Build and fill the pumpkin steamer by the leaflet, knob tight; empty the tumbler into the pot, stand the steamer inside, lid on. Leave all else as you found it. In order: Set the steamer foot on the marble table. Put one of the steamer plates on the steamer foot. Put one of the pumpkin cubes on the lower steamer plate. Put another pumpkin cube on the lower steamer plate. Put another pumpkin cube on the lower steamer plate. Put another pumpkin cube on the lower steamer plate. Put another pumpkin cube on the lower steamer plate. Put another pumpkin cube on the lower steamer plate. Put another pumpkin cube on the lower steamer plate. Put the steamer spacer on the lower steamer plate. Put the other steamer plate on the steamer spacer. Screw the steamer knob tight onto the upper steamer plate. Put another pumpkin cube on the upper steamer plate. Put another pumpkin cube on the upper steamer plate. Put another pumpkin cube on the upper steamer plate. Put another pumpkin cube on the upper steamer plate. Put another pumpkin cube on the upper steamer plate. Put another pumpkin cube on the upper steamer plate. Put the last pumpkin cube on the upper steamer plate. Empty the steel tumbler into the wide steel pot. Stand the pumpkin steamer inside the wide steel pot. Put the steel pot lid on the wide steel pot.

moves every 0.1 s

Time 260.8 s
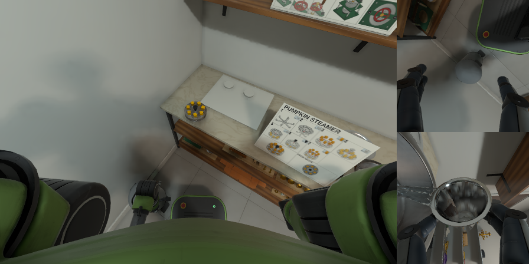C561 R727665277595497530495400505056t500462645i512536647m488535646e588649248 L441717268492596528504528404126t500575645i512426647m488426647e438636187

R492496506486500484500
R492495506486500484500
R492495506486500484500
R493496506487500485500
R493497505488500487500
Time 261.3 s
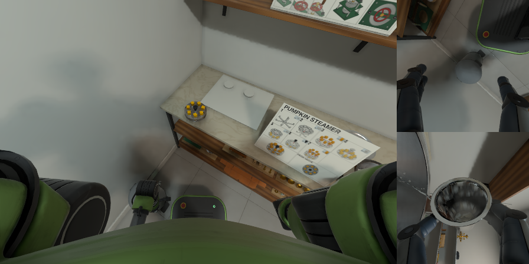C561 R724663279593482532474407524056t500462645i512536647m488535646e583651248 L441717268492596528504528404126t500575645i512426647m488426647e438636187

R495497503492500491500
hold
hold
hold
hold
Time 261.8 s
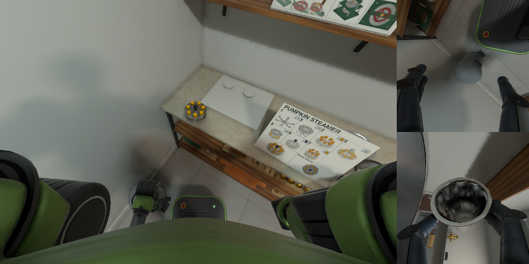C561 R723663280591477533467411531056t500462645i512536647m488535646e582651248 L441717268492596528504528404126t500575645i512426647m488426647e438636187

hold
hold
R498498500
hold
R497498500
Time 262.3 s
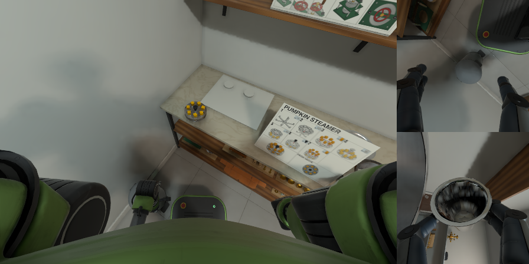C561 R723662280591477533467411531056t500462645i512536647m488535646e582651248 L441717268492596528504528404126t500575645i512426647m488426647e438636187

R498498500
hold
hold
hold
hold
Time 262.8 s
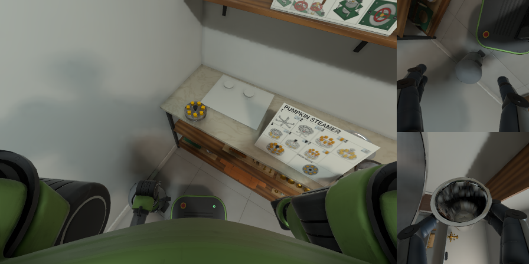C561 R723662280591477533467411531056t500462645i512536647m488535646e582651248 L441717268492596528504528404126t500575645i512426647m488426647e438636187

R501500498504500504500
R504501495510500510500
R507502492518500519500
R510503490524500526500
R511502489528500531500
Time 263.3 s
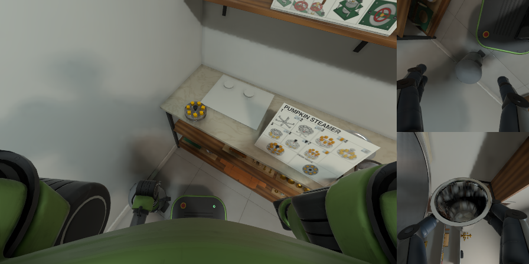C561 R725664278595488530483403516056t500462645i512536647m488535646e585650248 L441717268492596528504528404126t500575645i512426647m488426647e438636187

R510500490530499533500
R509496491531499534500
R508493493532499534500
R507491493532499535500
R507490493532499535500
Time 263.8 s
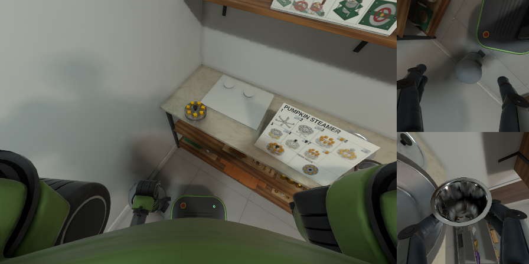C561 R729664274593520532529409472056t500462645i512536647m488535646e597645245 L441717268492596528504528404126t500575645i512426647m488426647e438636187

R507491492531499535500
R507492492531499535500
R507494492531500535500
R506495493531500535500
R505496493531500533500
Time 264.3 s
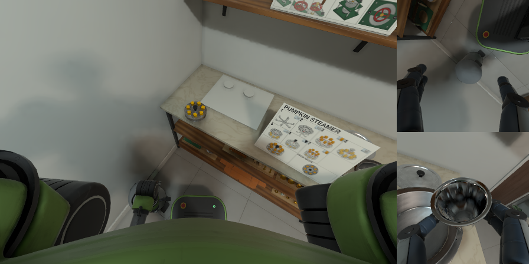C561 R732662272576545547565453440056t500462645i512536647m488535646e615633239 L441717268492596528504528404126t500575645i512426647m488426647e438636187

R504497494529500531500
R502498496523500525500
R501498497517500518500
R499499499510500511500
hold
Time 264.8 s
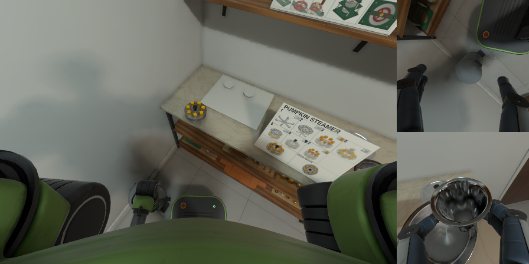C561 R733662271560550562573496432056t500462645i512536647m488535646e628618234 L441717268492596528504528404126t500575645i512426647m488426647e438636187

hold
hold
hold
hold
hold
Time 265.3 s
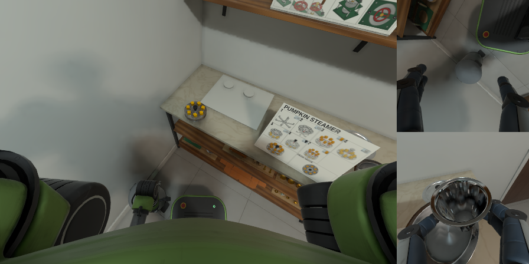C561 R733662270559550563573500432056t500462645i512536647m488535646e629616233 L441717268492596528504528404126t500575645i512426647m488426647e438636187

R499499501
hold
R499499501
hold
hold
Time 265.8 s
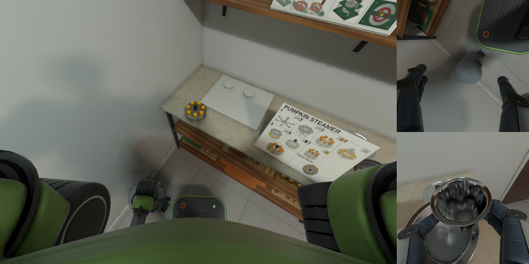C561 R733662271559550563573500432056t500462645i512536647m488535646e629616233 L441717268492596528504528404126t500575645i512426647m488426647e438636187

hold
hold
hold
hold
hold
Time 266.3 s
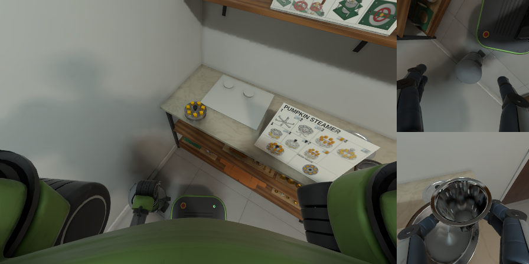C561 R733662271559550563573500432056t500462645i512536647m488535646e629616233 L441717268492596528504528404126t500575645i512426647m488426647e438636187

hold
R493493500501499500500
R486486499
R475475498502498500500
R465465498503498499500
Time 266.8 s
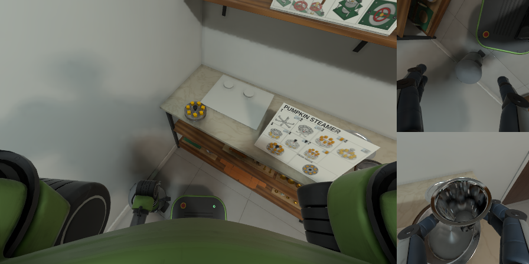C561 R730659270558550564574501433056t500462645i512536647m488535646e625622233 L441717268492596528504528404126t500575645i512426647m488426647e438636187

R456457498504498499500
R449452498504497499500
R445451500504497500500
R442454503504496500500
R439460508504496500500
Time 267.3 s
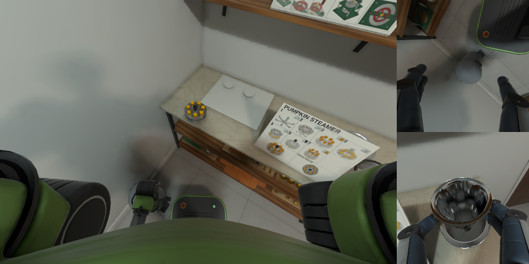C561 R711641270556546568576503435056t500462645i512536647m488535646e610637233 L441717268492596528504528404126t500575645i512426647m488426647e438636187

R436468513504496499500
R434479521503495499500
R434489527502495499500
R435499532501494499500
R436506535500494499500
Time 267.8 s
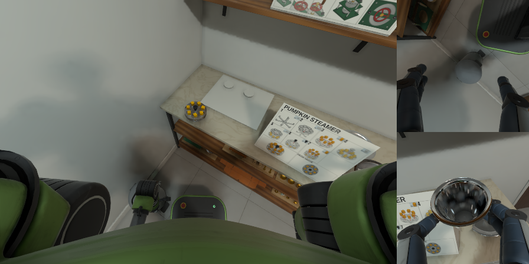C561 R685633278553544573579504439056t500462645i512536647m488535646e592647237 L441717268492596528504528404126t500575645i512426647m488426647e438636187

R438512538500493499500
R439515539500493499500
R440517539500492500500
R441518539499491500500
R442518540499490499500
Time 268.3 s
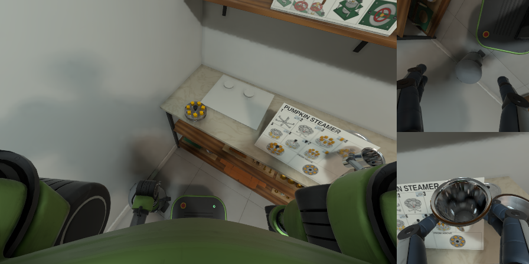C561 R660639294546544577585503447056t500462645i512536647m488535646e572654242 L441717268492596528504528404126t500575645i512426647m488426647e438636187

R442518540499489499500
R442516540500487499500
R441514540500486499500
R441511540500484500500
R441508539500482500500
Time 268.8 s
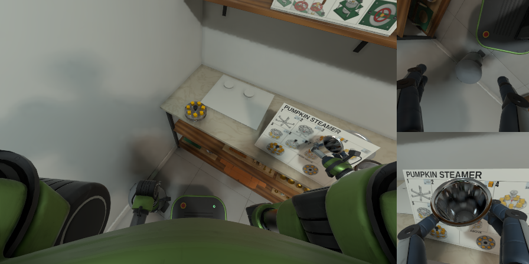C561 R636645311533544583593501463056t500462645i512536647m488535646e557656243 L441717268492596528504528404126t500575645i512426647m488426647e438636187

R441506539501480500500
R441503539501479500500
R441502540501479500500
R441501541501479500500
R442501542501480500500
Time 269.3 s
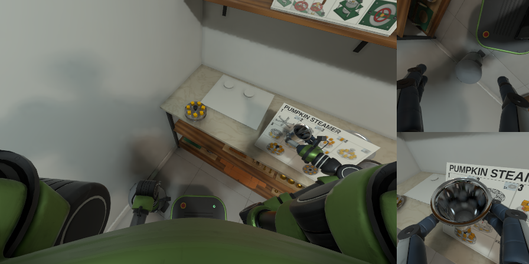C561 R612647328509543590599501490056t500462645i512536647m488535646e553656242 L441717268492596528504528404126t500575645i512426647m488426647e438636187

R443502543501481500500
R444504544501483500500
R444506545501485500500
R444509545501488500500
R445512546501490500500
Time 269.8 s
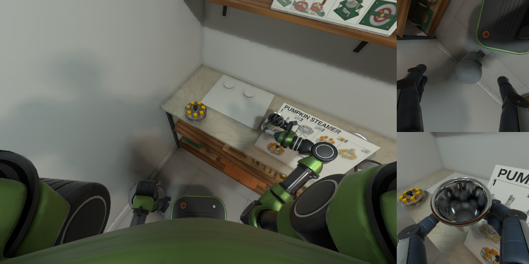C561 R588649346488543590599501513056t500462645i512536647m488535646e554656243 L441717268492596528504528404126t500575645i512426647m488426647e438636187

R446515546500492499500
R446518545499493499500
R447520544499494499500
R447523543499495499500
R447527541498496498500
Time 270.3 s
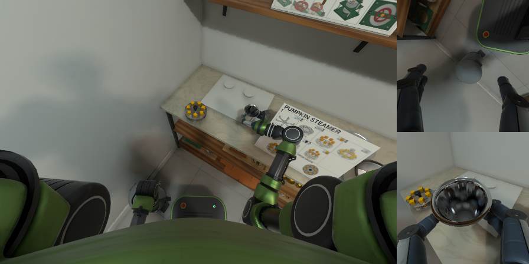C561 R568656363481544588598500522056t500462645i512536647m488535646e556656246 L441717268492596528504528404126t500575645i512426647m488426647e438636187

R447530538496496498500
R447535534495496498500
R449540530494496499500
R453546525494496499500
R460550519494496499500
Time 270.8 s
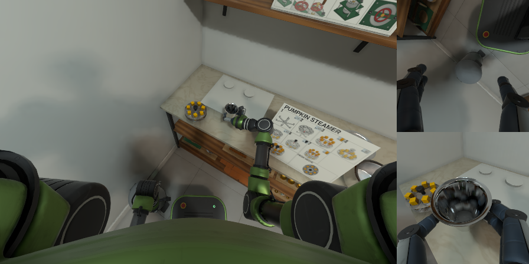C561 R545672378477550583596499528056t500462645i512536647m488535646e556655253 L441717268492596528504528404126t500575645i512426647m488426647e438636187

R472550513
R483546507
R493535503499499500500
R497523500
R500512499
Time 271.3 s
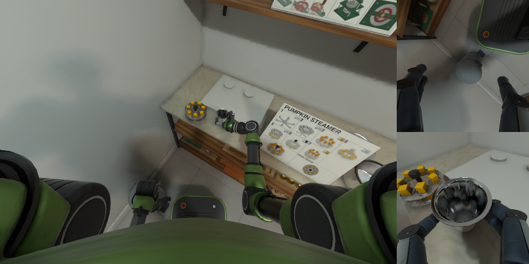C561 R537689382475553581595500530056t500462645i512536647m488535646e556655257 L441717268492596528504528404126t500575645i512426647m488426647e438636187

hold
hold
hold
hold
hold
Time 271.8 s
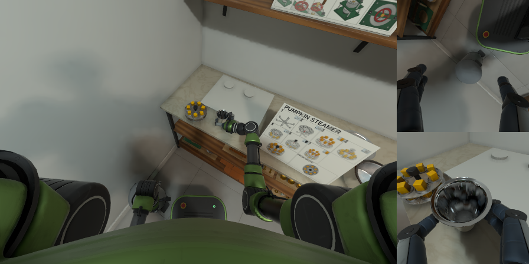C561 R537691382474553581595500530056t500462645i512536647m488535646e556655257 L441717268492596528504528404126t500575645i512426647m488426647e438636187

R501500499
hold
hold
Rt500512498i500490499m500491499
Rt500499500i500499500m500499500
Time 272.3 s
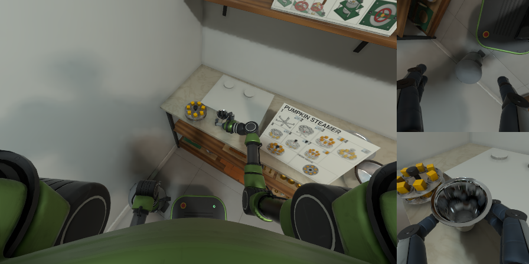C561 R538691382474553581595500530056t500462645i512536647m488535646e556655257 L441717268492596528504528404126t500575645i512426647m488426647e438636187

Rt500499500i500501500m500501500
Rt500498500i500503500m500503500
Rt500497500i500504500m500504500
R500500499t500493500i500508500m500509500
Rt500486500i500513500m500515500
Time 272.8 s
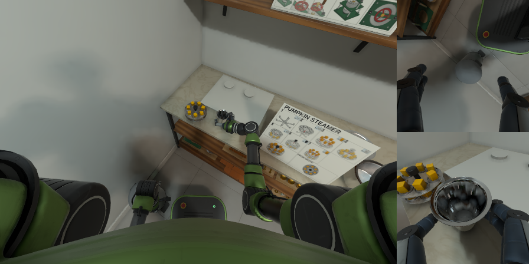C561 R538691382475554581595500530066t500457645i512541647m488540647e556655257 L441717268492596528504528404126t500575645i512426647m488426647e438636187

Rt500490500
hold
Rm500503500
hold
hold
